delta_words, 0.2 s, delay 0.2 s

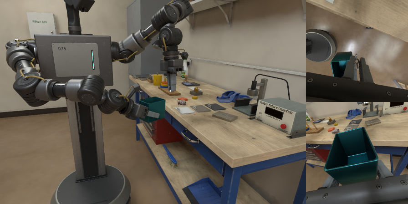R -8 289 757, 68 42 60, 66 0 -76, 70. L 83 180 774, 6 100 -5, 43 -7 -90, 13. Camera 370, 0 30 95, 100 -1 0

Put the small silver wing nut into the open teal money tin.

R up 1 tipaway 0 close 10 L left 72 down 22 near 6 tipnear 1 ccw 14 tipleft 8 close 13
